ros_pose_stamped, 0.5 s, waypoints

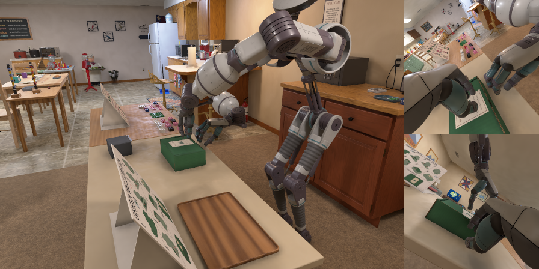R 631 -15 63, 62 2 -79, 79 2 62, 24, tips 21 36 153, 30 80 155, 6 81 155. L 727 -1 122, 1 0 -100, -3 100 0, 19, tips 22 -38 153, 29 -78 155, 6 -77 155. Base. Camera 1126 1207 586, -35 -87 -35, -93 38 -2
right_pose: {position: {x: 0.6312, y: -0.0154, z: 0.0626}, orientation: {x: 0.659, y: 0.677, z: 0.237, w: 0.226}}
right_gripper: {position: 0.0241}
right_thumb: {thumb_x: 0.0213, thumb_y: 0.0359, thumb_z: 0.1530}
right_index: {index_x: 0.0301, index_y: 0.0801, index_z: 0.1547}
right_middle: {middle_x: 0.0057, middle_y: 0.0807, middle_z: 0.1545}
left_pose: {position: {x: 0.7272, y: -0.0013, z: 0.1222}, orientation: {x: -0.016, y: 1.000, z: 0.001, w: 0.007}}
left_gripper: {position: 0.0188}
left_thumb: {thumb_x: 0.0220, thumb_y: -0.0382, thumb_z: 0.1533}
left_index: {index_x: 0.0294, index_y: -0.0776, index_z: 0.1546}
left_middle: {middle_x: 0.0058, middle_y: -0.0774, middle_z: 0.1547}
base: {forward: 0.0000, left: 0.0000, turn_left: 0.000}

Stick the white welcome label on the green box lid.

right_pose: {position: {x: 0.6107, y: -0.0662, z: 0.1232}, orientation: {x: 0.659, y: 0.677, z: 0.236, w: 0.226}}
right_thumb: {thumb_x: 0.0211, thumb_y: 0.0354, thumb_z: 0.1531}
right_index: {index_x: 0.0300, index_y: 0.0800, index_z: 0.1548}
right_middle: {middle_x: 0.0060, middle_y: 0.0809, middle_z: 0.1542}
left_pose: {position: {x: 0.7079, y: 0.0811, z: 0.1608}, orientation: {x: -0.016, y: 1.000, z: 0.001, w: 0.006}}
left_gripper: {position: 0.0187}
left_thumb: {thumb_x: 0.0221, thumb_y: -0.0381, thumb_z: 0.1533}
left_index: {index_x: 0.0294, index_y: -0.0775, index_z: 0.1546}
left_middle: {middle_x: 0.0058, middle_y: -0.0775, middle_z: 0.1548}
base: {forward: 0.0001, left: 0.0000, turn_left: 0.000}
